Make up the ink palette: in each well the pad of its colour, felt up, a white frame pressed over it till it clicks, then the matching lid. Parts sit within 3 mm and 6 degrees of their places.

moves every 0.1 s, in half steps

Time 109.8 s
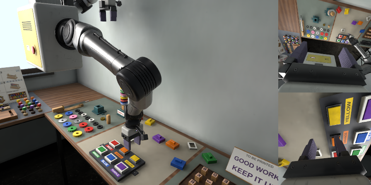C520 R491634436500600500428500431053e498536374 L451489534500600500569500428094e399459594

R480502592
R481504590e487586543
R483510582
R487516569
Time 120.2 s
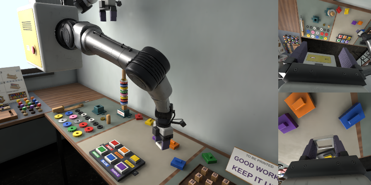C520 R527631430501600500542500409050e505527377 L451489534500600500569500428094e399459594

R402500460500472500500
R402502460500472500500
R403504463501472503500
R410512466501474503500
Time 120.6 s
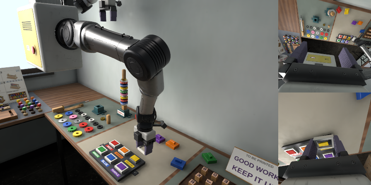C520 R503631421500600500563500422050e504518374 L451489534500600500569500428094e399459594

R425516471500478500500
R457516483500488500500
R487514494500496500500
R501510498
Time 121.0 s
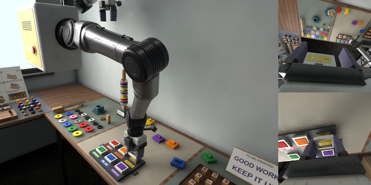C520 R496634417500600500569500427050e502519373 L451489534500600500569500428094e399459594

hold
R500502500
hold
hold
hold
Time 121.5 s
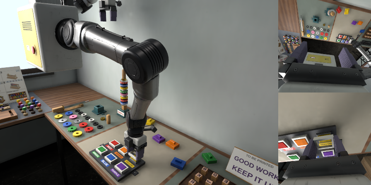C520 R496635417500600500569500427050e502520373 L451489534500600500569500428094e399459594

R498508499
R499518497
R499524497
R498526499
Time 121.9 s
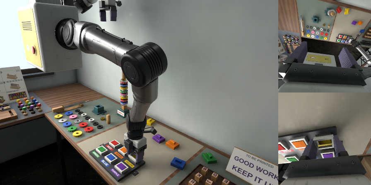C520 R495638417500600500569500427050e501523373 L451489534500600500569500428094e399459594

R500522500
R500518500
R501520498
R501522498
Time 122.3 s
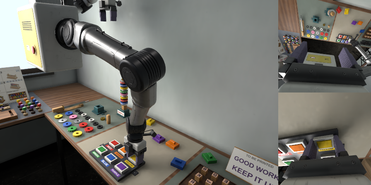C520 R495641417500600500569500427050e500526373 L451489533500600500569500428094e399459594

R501524498
hold
hold
R499514497
R499504497500498500511
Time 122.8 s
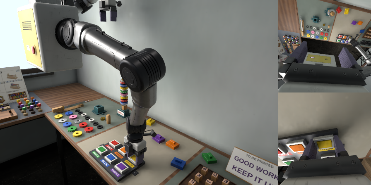C520 R495641417500600500569500427050e501526373 L451489534500600500569500428094e399459594

R501502498
hold
R500500500500500500500
hold
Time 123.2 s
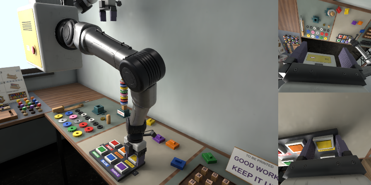C520 R495642417500600500569500427061e501527373 L451489534500600500569500428094e399459594

hold
hold
R500482500
R504466500500500500487
R526462501500504500500
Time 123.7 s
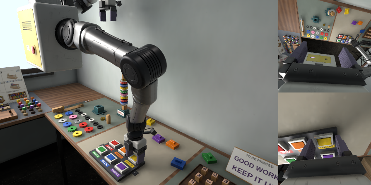C520 R496638417500600500569500428061e502523373 L451489534500600500569500428094e399459594

R553468504500510500500
R581476506500516500500
R601484509500520500500
R608488509500520500500
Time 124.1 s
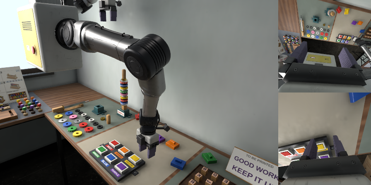C520 R512632418500600500560500420048e504518374 L451489534500600500569500428094e399459594

R610492508500520500500
R609496507500522500500
R609496507500522500500
R609496507500520500500
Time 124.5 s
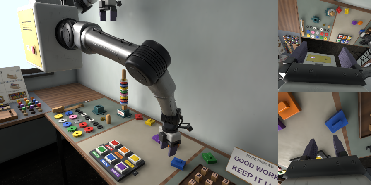C520 R533631420500600500549500413048e505523376 L451489534500600500569500428094e399459594

R609498507500520500500
R608500509501520498500
R610502508499520497500
R610504508498520499500
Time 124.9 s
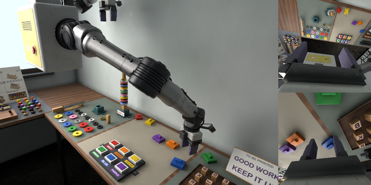C520 R560631422500600500533501406048e507536384 L451489534500600500569500428094e399459594

R609504507498520499500
R600508506499520497500
R585514506499516497500
R549516504498510499500
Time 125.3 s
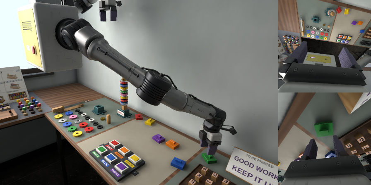C520 R582632424500600501519501402048e512549403 L451489534500600500569500428094e399459594

R516514503
R502510496
R500508496
hold
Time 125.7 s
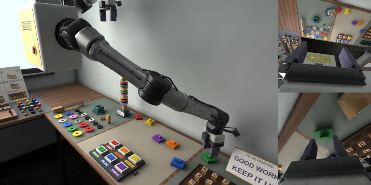C520 R584634424500600500517500402048e513551408 L451489534500600500569500428094e399459594

hold
hold
hold
hold
R500518500
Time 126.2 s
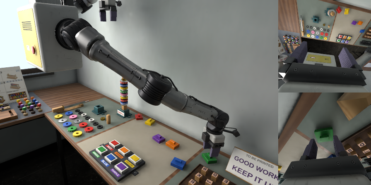C520 R584634425500600500517500402048e513551408 L451489534500600500569500428094e399459594

R500534500500498500474
R499530502
R500516500
R501506498
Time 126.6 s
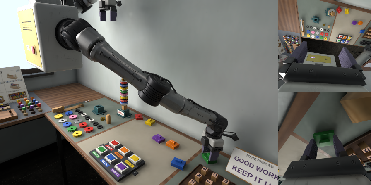C520 R584640425500600500518500402048e514554413 L451489534500600500569500428094e399459594

hold
hold
hold
hold
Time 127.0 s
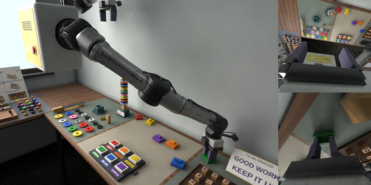C520 R584640425500600500518500402027e514554414 L451489534500600500569500428094e399459594

R501484498500500500495
R498466499
R483456499500498500500e494462431
R460458502500494500500
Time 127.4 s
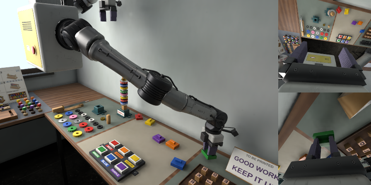C520 R582633424500600500519499402027e513550405 L451489534500600500569500428094e399459594

R428466505500490500500
R405476507502488501500
R396484508502486501500
R395486509501486503500
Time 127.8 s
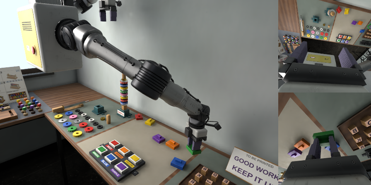C520 R564628425501600500527499404027e508537386 L451489534500600500569500428094e399459594

R395490509501486503500
R393492509502486501500
R393494509500486500500
R395496509499486502500
